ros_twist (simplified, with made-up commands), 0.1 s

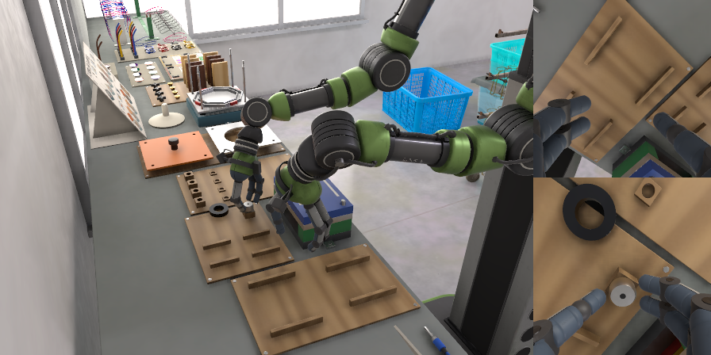R 610 -233 44, -3 -3 -100, -76 -65 4, 32, tips 0 -25 145, 12 25 146, -12 24 146. L 603 84 167, 0 0 -100, 58 -82 0, 61, tips 0 40 146, 12 -39 147, -12 -39 146. Base. Camera 888 746 737, -28 -81 -52, -94 34 -3

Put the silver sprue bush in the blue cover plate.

right_twist: {linear: {x: 0.000, y: 0.000, z: -0.005}, angular: {x: 0.00, y: 0.00, z: 0.00}}
right_gripper: {position: 0.035}
right_thumb: {thumb_x: 0.000, thumb_y: 0.000, thumb_z: 0.000}
right_index: {index_x: 0.000, index_y: 0.000, index_z: 0.000}
right_middle: {middle_x: 0.000, middle_y: 0.000, middle_z: 0.000}
left_twist: {linear: {x: 0.000, y: 0.000, z: 0.000}, angular: {x: 0.00, y: 0.00, z: 0.00}}
left_gripper: {position: 0.062}
left_thumb: {thumb_x: 0.000, thumb_y: 0.000, thumb_z: 0.000}
left_index: {index_x: 0.000, index_y: 0.000, index_z: 0.000}
left_middle: {middle_x: 0.000, middle_y: 0.000, middle_z: 0.000}
cmd_vel: {linear: {x: 0.000, y: 0.000}, angular: {z: 0.00}}
